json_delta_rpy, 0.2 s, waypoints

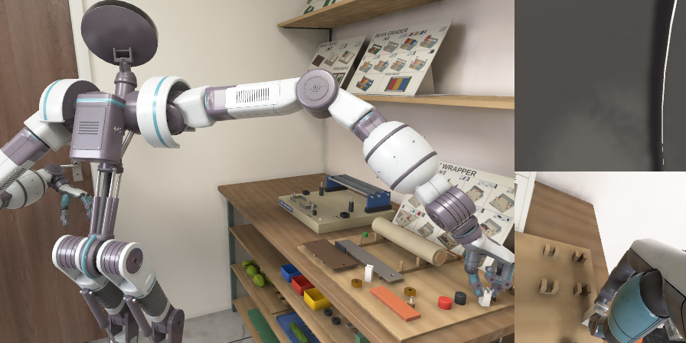R -91 -1124 873, 0 0 -100, 16 -99 0, 2, tips 21 41 153, 24 74 155, 9 54 82. L 154 340 845, -36 -28 -89, -25 95 -19, 93, tips 21 -1 153, 30 -115 154, 6 -115 154. Base. Camera -1045 -809 1397, 93 27 -24, 28 -96 -2

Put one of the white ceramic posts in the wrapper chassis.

{"right": {"position": {"x": 0.0, "y": 0.0, "z": 14.1}, "grip": 0.00, "thumb": {"thumb_x": 1.5, "thumb_y": 13.2, "thumb_z": -3.8}, "index": {"index_x": 2.0, "index_y": -12.9, "index_z": -4.0}, "middle": {"middle_x": 0.0, "middle_y": 0.0, "middle_z": -3.2}}, "left": {"position": {"x": 0.0, "y": 0.2, "z": -0.1}, "thumb": {"thumb_x": 0.2, "thumb_y": -0.3, "thumb_z": -0.4}, "index": {"index_x": -0.1, "index_y": 0.3, "index_z": -0.3}, "middle": {"middle_x": 0.0, "middle_y": -0.2, "middle_z": 0.0}}, "base": {"forward": 0.1, "left": 0.1, "turn_left": 0.0}}
